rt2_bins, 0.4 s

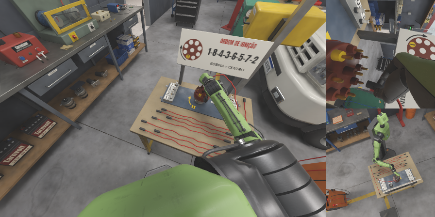R 560 -499 186, 28 -81 -52, 95 32 0, 2, tips 16 35 124, 16 59 125, 7 44 63, -10 43 56. Base. Head -18 56. Camera 117 -22 698, 53 -17 -83, -31 -95 0

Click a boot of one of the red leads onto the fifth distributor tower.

0 127 127 126 128 128 128 255 128 128 128 128 128 128 128 128 128 128 128 128 128 128 128 128 128
